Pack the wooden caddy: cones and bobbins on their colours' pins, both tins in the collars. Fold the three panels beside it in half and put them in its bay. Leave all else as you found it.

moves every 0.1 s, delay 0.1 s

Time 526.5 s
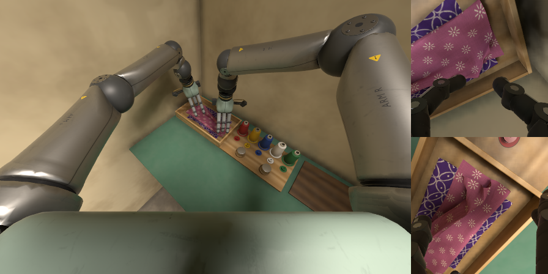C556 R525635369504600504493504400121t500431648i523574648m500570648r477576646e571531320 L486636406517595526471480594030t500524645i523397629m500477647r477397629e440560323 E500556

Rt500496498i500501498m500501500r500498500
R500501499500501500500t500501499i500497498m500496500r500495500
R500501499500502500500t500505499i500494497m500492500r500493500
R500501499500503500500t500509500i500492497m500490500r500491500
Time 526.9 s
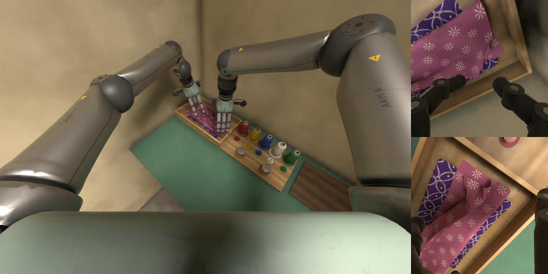C556 R525635369504600504493504400126t500427645i523571650m500573647r477572647e571531320 L486636406517595526471480594030t500524645i523397629m500477647r477397629e440560323 E500556

R500502500500504500500t500510500i500495498m500490500r500490500
R500503500500505501500t500509500i500494499m500490500r500490500
R501503500499506501500t500508500i500492500m500489500r500489500
R501503500499508501500t500506500i500490500m500489500r500489500
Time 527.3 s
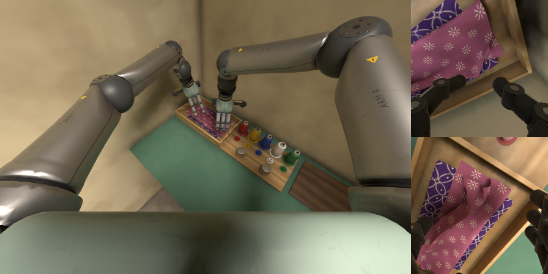C556 R525636369503600503487504401105t500437646i523561647m500560647r477560647e571532321 L486636406517595526471480594030t500524645i523397629m500477647r477397629e440560323 E500556

R501504501500509501500t500506500i500489500m500489500r500489500
R501504501500510501500t500507500i500489500m500489500r500489500
R501504501499511501500t500507499i500489500m500489500r500489500
R500504501499511501500t500508499i500489500m500489500r500489500
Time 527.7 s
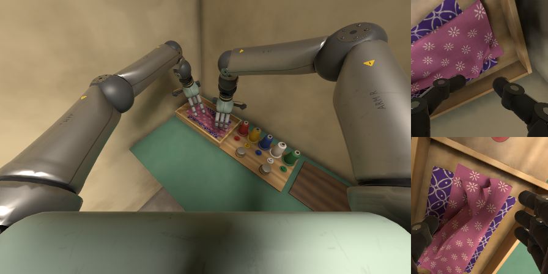C556 R525637370502600502474503404084t500444646i523549647m500546647r477547647e572534321 L486636406517595526471480594030t500524645i523397629m500477647r477397629e440560323 E500556

R500505501500510501500t500509500i500489500m500489500r500488500
R501505500500510501500t500510500i500489500m500488500r500488500
R502504501499511501500t500510500i500489500m500488500r500488500
R501505501499511501500t500510500i500488500m500488500r500488500
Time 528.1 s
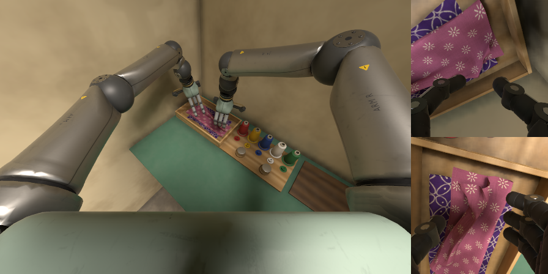C556 R525639371501600501458501409062t500453645i523536647m500533647r477533647e572537321 L486636406517595526471480594030t500524645i523397629m500477647r477397629e440560323 E500556

R500507501499510501500t500510500i500488500m500488500r500488500
R501508502499510501500t500511500i500488500m500492500r500489500
R501509502499509501500t500511499i500494499m500494499r500494499
R501510502498507502500t500512499i500494499m500495499r500496499
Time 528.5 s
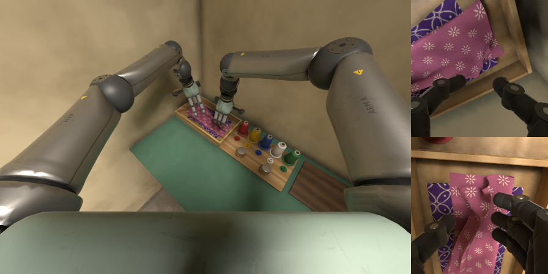C556 R526642372500600499444499417037t500465645i523522647m500520647r477519647e572541322 L486636406517595526471480594030t500524645i523397629m500477647r477397629e440560323 E500556

R501509502498506502500t500512500i500495500r500498500
R501508501499505501500t500512500i500496500m500498500
R501506501500504501500t500502500i500499500m500498500r500498500
R501503500500503501500t500506498i500495499m500496499r500496499
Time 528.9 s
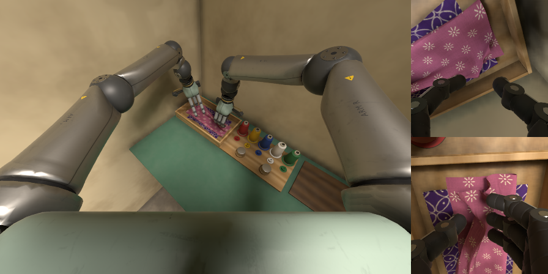C556 R526646373497600496436496423020t500478645i523516647m500515646r477516647e571544322 L486636406517595526471480594030t500524645i523397629m500477647r477397629e440560323 E500556

R501503499499502500500t500502500i500499500m500500501r500499500
R500502499t500503500i500499500m500499500r500499500
Rt500507498i500497499m500498499r500497499
Rt500502500i500501500m500501500r500501500
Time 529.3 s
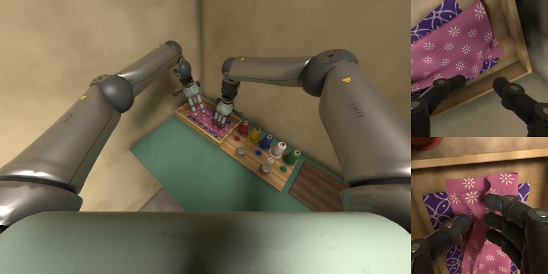C556 R526647373497600496434494425015t500481645i523514646m500514647r477514646e571546323 L486636406517595526471480594030t500524645i523397629m500477647r477397629e440560323 E500556

hold
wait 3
R500501499
R500502499500501501500
R501504498499501501500
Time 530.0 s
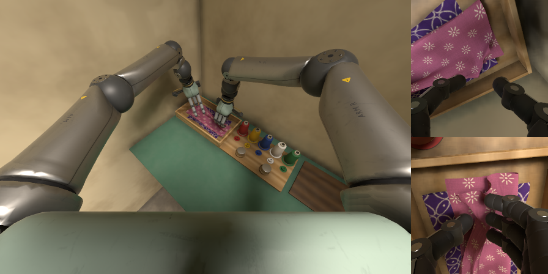C556 R526647373497600496434495425014t500483644i523514646m500514647r477514646e571546323 L486636406517595526471480594030t500524645i523397629m500477647r477397629e440560323 E500556

R502505498498500502500
R501505498498500502500
R501505497498500502500
R501505497498500502500
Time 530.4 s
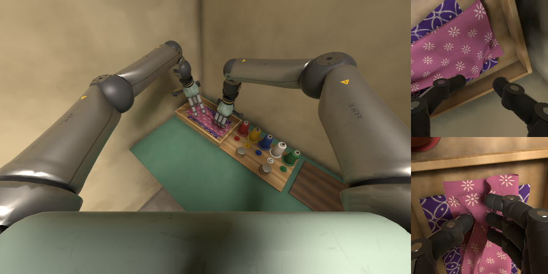C556 R527649373494600493434491426014t500483644i523514646m500514647r477514646e571547322 L486636406517595526471480594030t500524645i523397629m500477647r477397629e440560323 E500556

R502506498498500502500
R502506498498500502500
R501505498498500502500
R501504498
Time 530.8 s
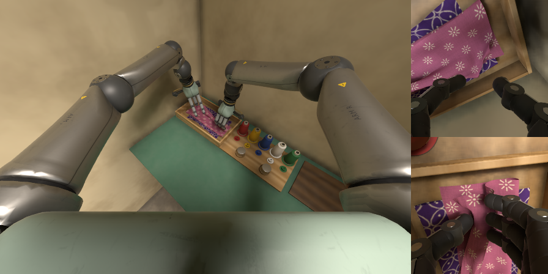C556 R527651372491599490434487426014t500483644i523514646m500514647r477514646e572549323 L486636406517595526471480594030t500524645i523397629m500477647r477397629e440560323 E500556

R500504498499500501500
R500505499
R499505499
R500504499
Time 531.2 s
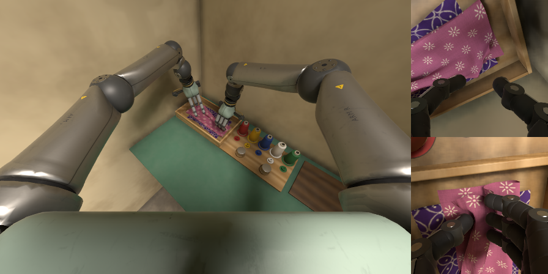C556 R527653372489599488434484426014t500483644i523514646m500514647r477514646e572551323 L486636406517595526471480594030t500524645i523397629m500477647r477397629e440560323 E500556

R500504499
R500504499
R500504499
R500503499
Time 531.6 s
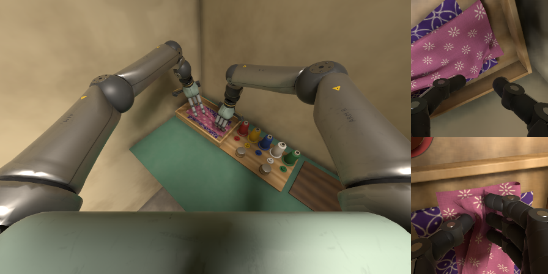C556 R527654372489599488434484426014t500483644i523514646m500515647r477514646e571552323 L486636406517595526471480594030t500524645i523397629m500477647r477397629e440560323 E500556

R500504499
R500504499
R500504498
R500504499
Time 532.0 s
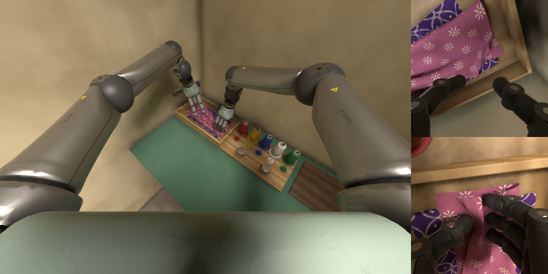C556 R527656372489599488434484426014t500483644i523514646m500515647r477514646e571553323 L486636406517595526471480594030t500524645i523397629m500477647r477397629e440560323 E500556

R501504499
R500504499
R500500499
Rt500499501
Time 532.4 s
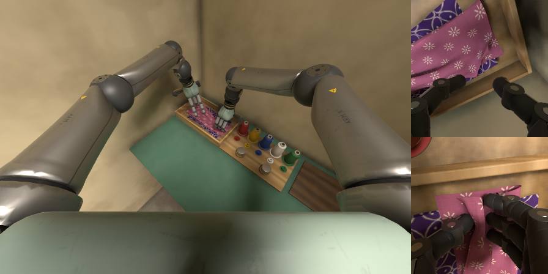C556 R527657372489599489434484426013t500484644i523514646m500515647r477514646e570554323 L486636406517595526471480593030t500524645i523397629m500477647r477397629e440560323 E500556

hold
hold
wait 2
Rt500498500i500502500m500502500r500502500
R499500498t500497500i500503500m500503500r500503500
